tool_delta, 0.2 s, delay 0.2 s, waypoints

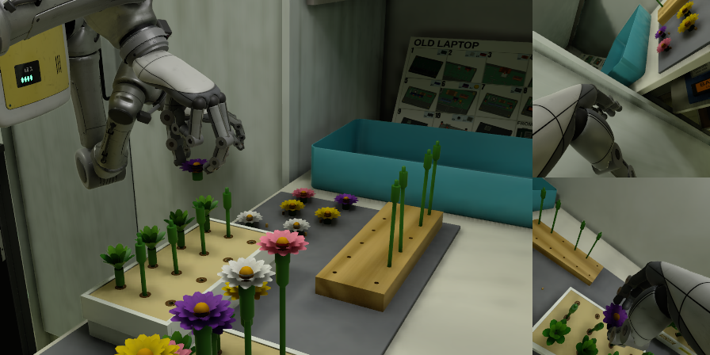R -96 248 773, 0 100 0, 87 0 -49, 36, tips 14 22 135, 26 74 136, 6 75 136, -11 46 62. L -123 387 1269, 18 92 34, -98 21 -4, 104, tips 9 10 133, 25 -112 135, 6 -113 135, -11 -113 131. Base. Camera 459, 0 34 94, 100 1 0

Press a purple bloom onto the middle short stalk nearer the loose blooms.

R500500515501500499484t500510499i499495499m501495499r500500500 L499500500500500501500 B500500501
